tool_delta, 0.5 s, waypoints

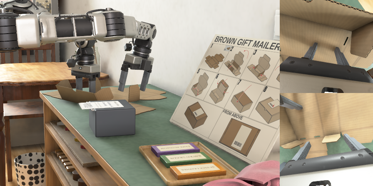R -23 284 1497, -22 98 1, 64 13 76, 110. L -199 325 1542, 0 100 0, -74 0 67, 58. Base. Camera 340, 0 20 98, 100 -1 0

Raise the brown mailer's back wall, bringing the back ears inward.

R503470487507500501500 L500500514500500500501 B500500500
